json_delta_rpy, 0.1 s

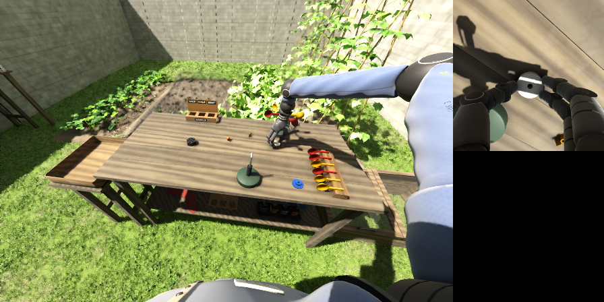R 884 -377 850, 1 0 -100, -38 93 0, 43, tips 0 -32 176, 15 34 178, -15 32 178. Base. Camera 141 -11 1508, 71 -3 -70, -5 -100 0

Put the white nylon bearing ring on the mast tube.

{"arm": {"position": {"x": -4.0, "y": 1.9, "z": 20.9}, "grip": 0.18}}
